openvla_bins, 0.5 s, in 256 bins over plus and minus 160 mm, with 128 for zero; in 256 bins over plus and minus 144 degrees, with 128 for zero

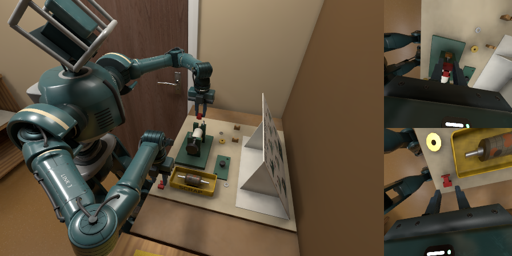R -124 201 771, -2 78 62, 97 18 -19, 34. L 40 -67 933, -2 78 62, 96 18 -19, 23. Base. Camera 715, 2 -78 -63

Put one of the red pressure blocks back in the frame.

128 128 128 128 128 128 79 129 129 125 128 128 128 30 128 128 128
